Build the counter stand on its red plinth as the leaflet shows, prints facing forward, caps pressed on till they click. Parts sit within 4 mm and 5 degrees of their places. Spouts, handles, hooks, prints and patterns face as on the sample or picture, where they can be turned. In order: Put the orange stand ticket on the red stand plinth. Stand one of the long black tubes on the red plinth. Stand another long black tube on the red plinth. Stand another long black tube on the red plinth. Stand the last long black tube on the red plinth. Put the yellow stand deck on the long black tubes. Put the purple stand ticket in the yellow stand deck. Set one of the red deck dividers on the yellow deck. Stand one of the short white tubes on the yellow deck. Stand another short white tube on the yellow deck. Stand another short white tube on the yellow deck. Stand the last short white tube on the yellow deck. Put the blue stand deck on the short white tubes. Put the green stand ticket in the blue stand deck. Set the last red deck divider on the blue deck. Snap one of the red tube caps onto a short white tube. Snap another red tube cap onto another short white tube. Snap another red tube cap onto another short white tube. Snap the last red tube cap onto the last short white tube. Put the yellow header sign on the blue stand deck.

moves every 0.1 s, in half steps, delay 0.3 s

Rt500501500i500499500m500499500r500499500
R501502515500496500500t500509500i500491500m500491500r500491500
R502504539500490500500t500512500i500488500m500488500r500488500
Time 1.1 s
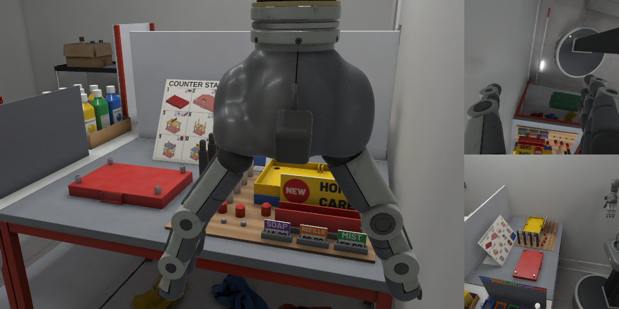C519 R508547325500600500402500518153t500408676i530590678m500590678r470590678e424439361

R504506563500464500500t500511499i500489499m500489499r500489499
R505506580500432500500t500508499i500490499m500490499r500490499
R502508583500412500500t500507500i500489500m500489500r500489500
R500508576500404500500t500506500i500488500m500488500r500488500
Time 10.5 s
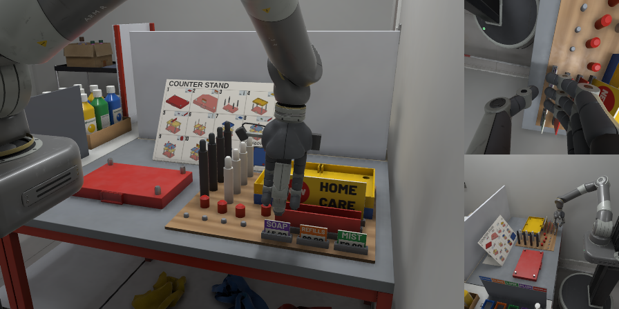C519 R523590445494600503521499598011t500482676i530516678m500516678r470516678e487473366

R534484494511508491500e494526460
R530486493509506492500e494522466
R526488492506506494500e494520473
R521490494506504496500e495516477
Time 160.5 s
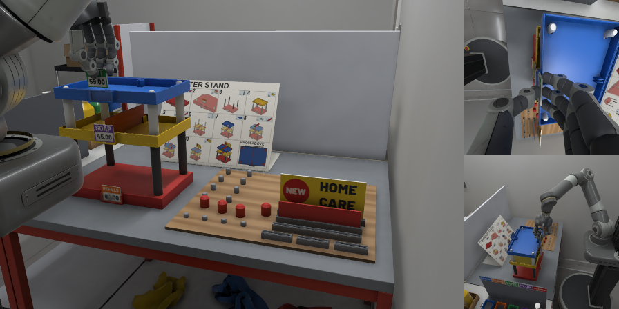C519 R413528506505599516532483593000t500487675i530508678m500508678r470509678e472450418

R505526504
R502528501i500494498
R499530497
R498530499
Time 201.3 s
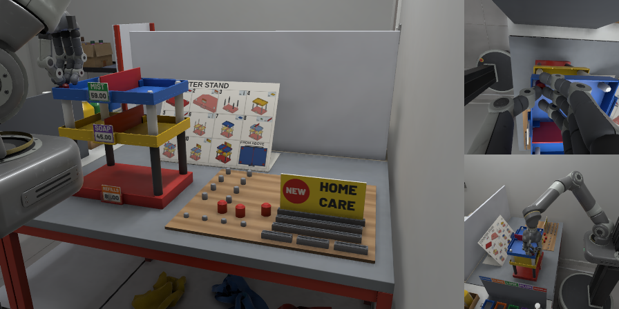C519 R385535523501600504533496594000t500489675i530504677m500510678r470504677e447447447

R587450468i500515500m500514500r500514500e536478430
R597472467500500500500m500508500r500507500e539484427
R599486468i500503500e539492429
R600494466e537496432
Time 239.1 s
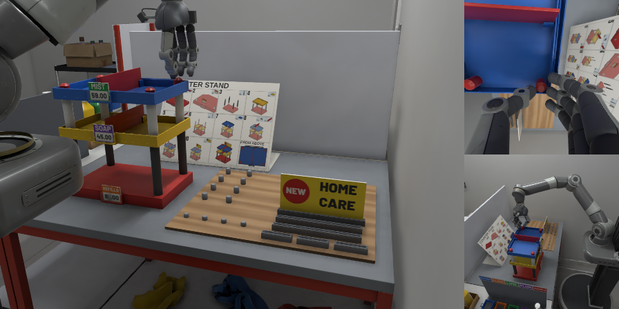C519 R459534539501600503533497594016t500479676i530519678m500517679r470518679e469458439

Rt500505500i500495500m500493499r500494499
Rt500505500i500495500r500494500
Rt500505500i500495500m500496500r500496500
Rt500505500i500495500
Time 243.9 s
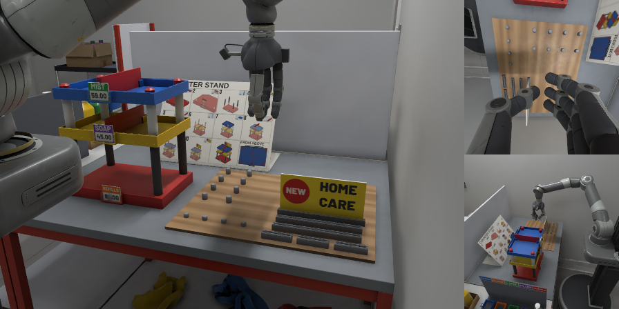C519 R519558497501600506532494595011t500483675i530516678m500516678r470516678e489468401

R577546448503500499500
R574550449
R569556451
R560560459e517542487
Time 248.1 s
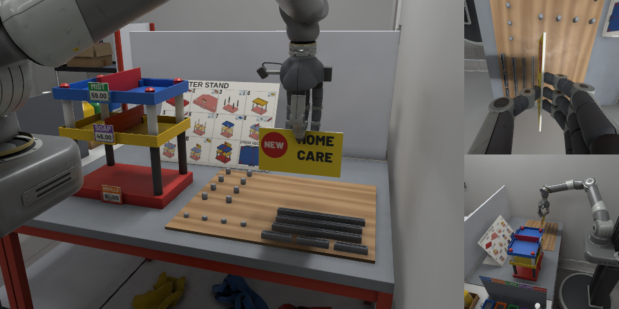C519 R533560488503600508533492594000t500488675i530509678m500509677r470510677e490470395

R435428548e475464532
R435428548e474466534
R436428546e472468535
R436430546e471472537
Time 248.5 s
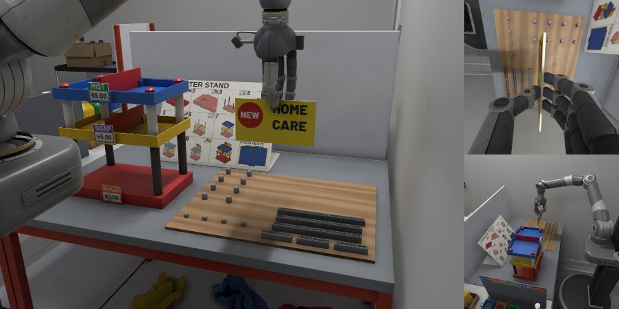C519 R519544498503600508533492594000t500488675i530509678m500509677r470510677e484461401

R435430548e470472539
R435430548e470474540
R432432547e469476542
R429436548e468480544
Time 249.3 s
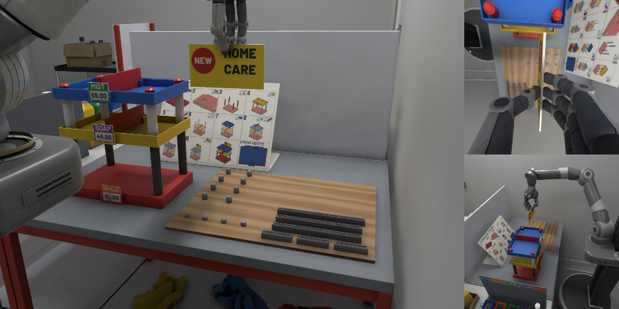C519 R489513520503600507533492594000t500488675i530509678m500509677r470510677e471449419

R415474558e471504556
R413478558e472508558
R413482559
R413484559
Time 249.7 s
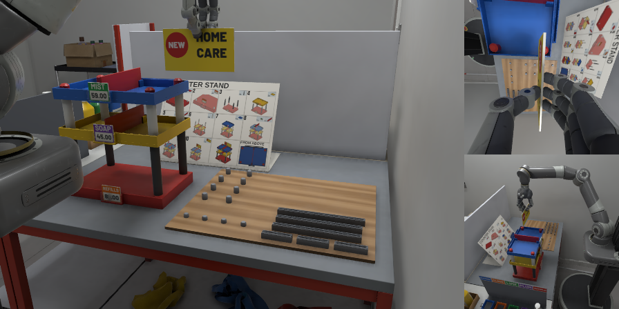C519 R470505532503600506533493594000t500488675i530509678m500509677r470510677e463448432

R411492559
R411502557e463520561
R414520549
R422538539
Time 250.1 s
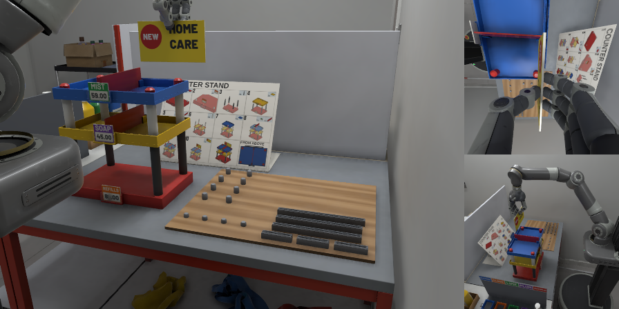C519 R451501546503600506533493594000t500488675i530509678m500509677r470510677e454450446

R448544523
R474542508
R493524502
R500506500
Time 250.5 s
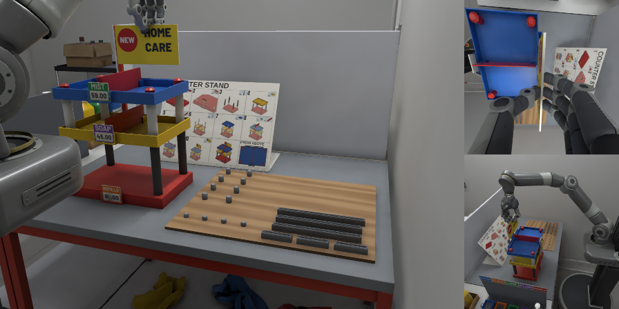C519 R433507556503600506533493594000t500488675i530509678m500509677r470510677e448454456

hold
hold
hold
hold
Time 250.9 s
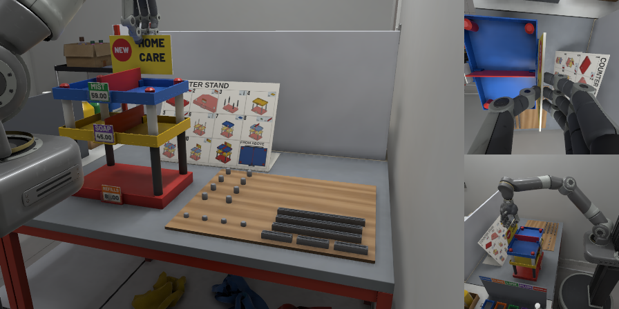C519 R431512556503600507533493594000t500488675i530509678m500509677r470510677e449455456

hold
R501512498504500501500
R501524496506500502500
R502530494
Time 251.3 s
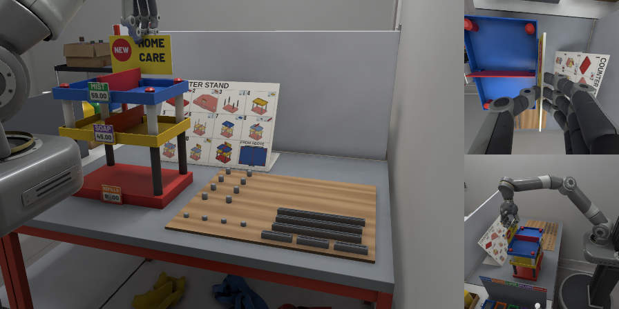C519 R431512556503600507533493594000t500488675i530509678m500509677r470510677e449455456

R501530498e517512499
R500530500e514514503
R500526500e510510501
R501514498e506504500
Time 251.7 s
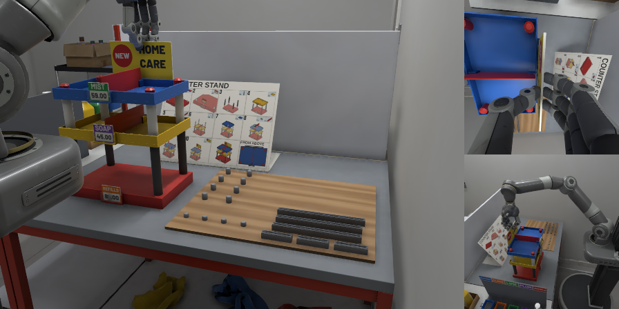C519 R431518556502600509533491594000t500488675i530509678m500509677r470510677e453456454

Re502502501
hold
hold
Rt500520490i500489495m500490496r500490496
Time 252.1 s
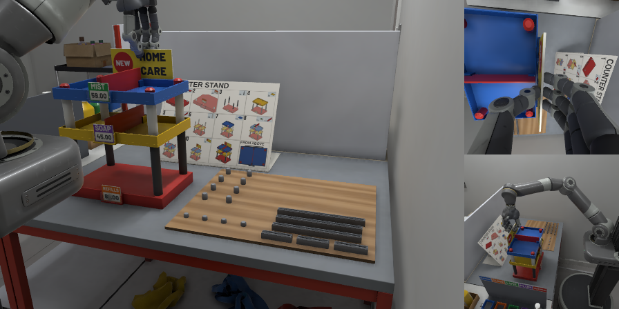C519 R431522556502600509533491594000t500488675i530509678m500509677r470510677e455458454

Rt500507497i500496499m500496499r500496499
Rt500499500i500501500m500501500r500501500
Rt500498500i500502500m500502500r500502500
Rt500497500i500503500m500503500r500503500
Rt500496500i500504500m500504500r500504500
Rt500487500i500513500m500512500r500512500
Rt500483500i500518500m500517500r500517500
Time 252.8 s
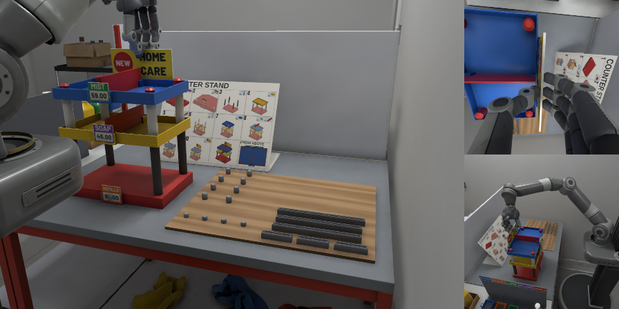C519 R431522556502600509533491594002t500486676i530511678m500511678r470512678e455458454

hold
Rm500509500
hold
hold
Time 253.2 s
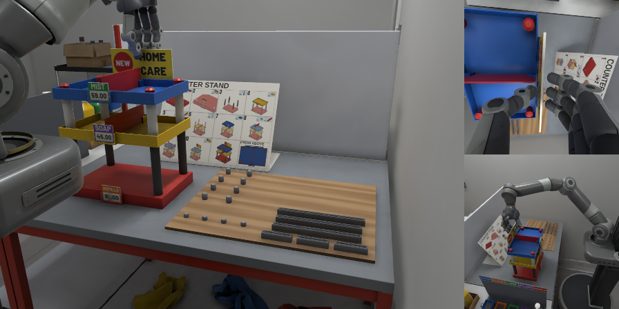C519 R431522556502600509533491594023t500476676i530522678m500522678r470522678e455458454

R500496500r500501500
R501480498
R506464489
R517458461
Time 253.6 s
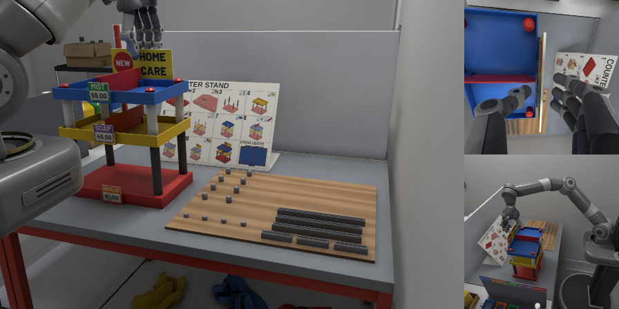C519 R431522556502600509533491594040t500468676i530530678m500530678r470530678e455458454

R532462435e526464435
R541468421e532464422
R540476423e526468422
R528484440498500499500e516478440
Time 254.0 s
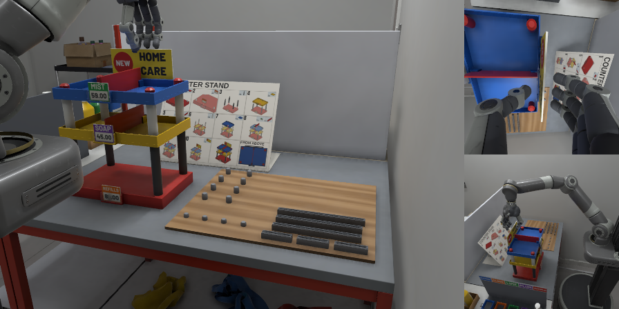C519 R434514550502600509533490594040t500468676i530530678m500531678r470531678e457452446

R518488460
R509494480
hold
hold
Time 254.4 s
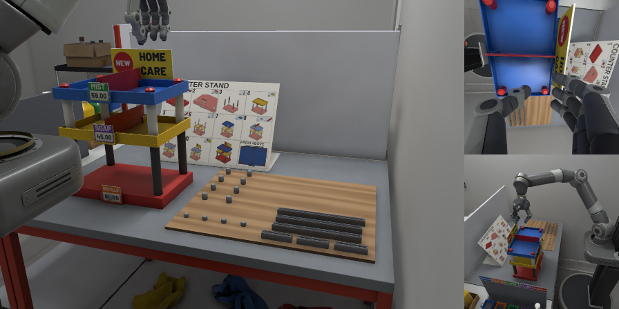C519 R441509535503599510533490594040t500467676i530530678m500531678r470531678e461446431

hold
hold
hold
hold
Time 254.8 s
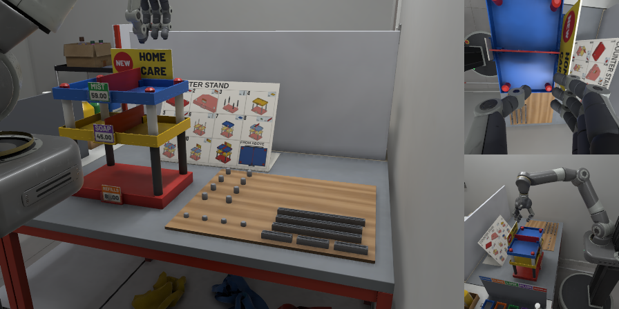C519 R442509534503600509533490594040t500467676i530530678m500531678r470531678e461446431

hold
hold
hold
hold
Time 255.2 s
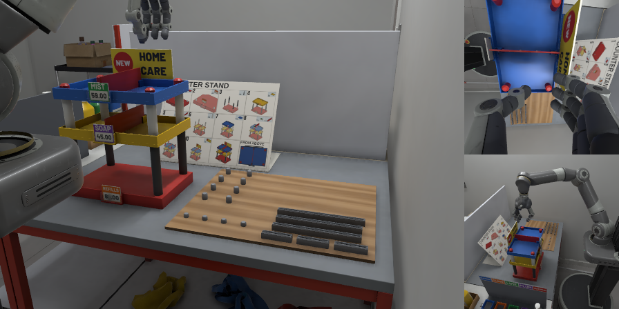C519 R442509534503600509533491594040t500467676i530530678m500531678r470531678e461446431

hold
hold
hold
hold
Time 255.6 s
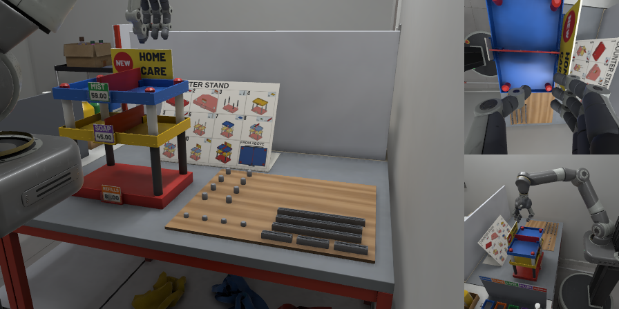C519 R442509534503600509533491594040t500467676i530530678m500531678r470531678e461446431

done
